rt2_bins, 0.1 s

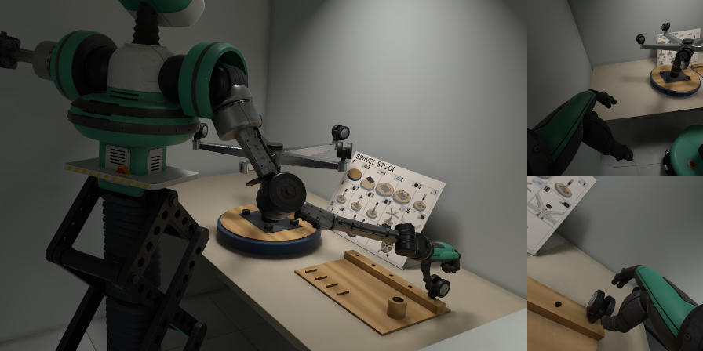R 352 -725 102, 33 -19 -92, 79 -48 38, 64, tips 15 7 124, 24 86 125, 7 87 125, -10 40 66, -21 39 60. L 372 521 375, -15 -46 -88, -95 30 1, 93, tips 15 7 124, 24 -101 125, 6 -101 125, -10 -40 66, -21 -39 59. Base. Camera -1068 -913 761, 85 44 -29, 47 -88 5

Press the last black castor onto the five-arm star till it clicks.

0 129 130 122 128 128 130 85 128 128 128 128 128 128 128 128 128 128 128 128 128 128 128 128 128 128 128 128 128 8 128 128 128 128 128 128 128 128 128 128 128 128 128 128 128 128 128 128
